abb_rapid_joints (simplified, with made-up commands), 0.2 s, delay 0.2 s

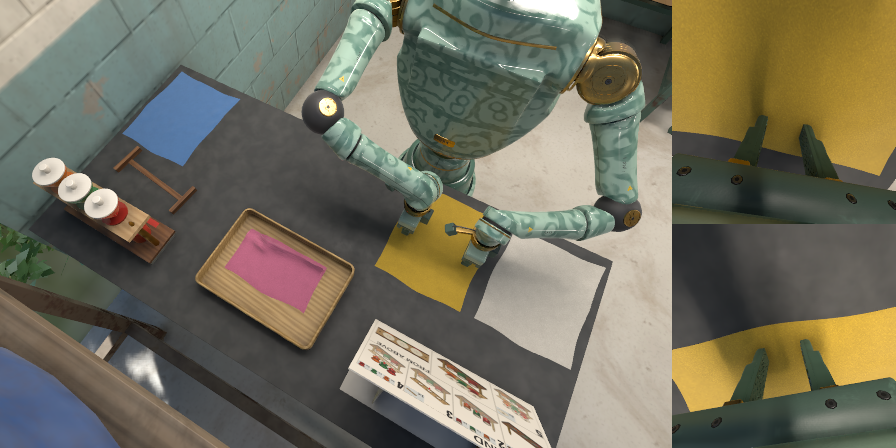R joints 86 5 -116 96 -126 76 -14, 363 17 16, 0 0 -100, -100 0 0, 39. L joints 34 41 -53 117 87 -121 9, 367 198 17, 0 0 -100, -100 0 0, 39. Torso joints 343. Base. Camera 826 66 1035, -33 -21 -92, -49 87 -2
T_ROB_R: MoveAbsJ [86.2,5.0,-116.2,96.5,-126.3,76.4,-14.3], v10, fine, tool0;
T_ROB_R: g_MoveTo 39.3;
T_ROB_L: MoveAbsJ [33.7,40.8,-52.7,116.5,87.5,-120.8,8.6], v10, fine, tool0;
T_ROB_L: g_MoveTo 39.3;
Set_torso [343.3];
Set_base [0.0,0.0,0.0];

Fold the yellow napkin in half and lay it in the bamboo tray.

T_ROB_R: MoveAbsJ [85.6,4.8,-116.5,95.7,-126.5,76.0,-14.4], v20, fine, tool0;
T_ROB_L: MoveAbsJ [33.2,40.5,-52.7,115.9,86.4,-120.0,7.7], v20, fine, tool0;
Set_base [0.0,0.2,0.0];
